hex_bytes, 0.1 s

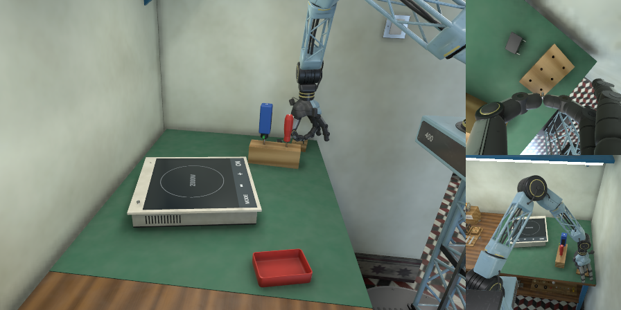R 316 507 1244, 8 100 3, 91 -9 42, 1, tips 0 -15 158, 30 100 175, 0 10 160, -30 94 176. Base. Camera 557, 2 43 90, 100 -4 0

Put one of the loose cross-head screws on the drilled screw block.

8057FB80385F7F87FEFFF800800800800800800800800800800800800800800800
